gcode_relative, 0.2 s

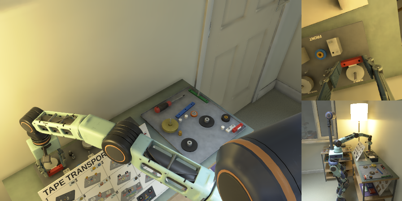R 671 275 78, 1 0 -100, 3 100 0, 63. Base. Camera -60 388 1056, 55 -46 -70, -65 -76 0

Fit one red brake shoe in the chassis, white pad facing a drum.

G91 G1 X-0.1 Y-0.1 Z-3.3 A0.0 B0.0 C0.0 S57.2
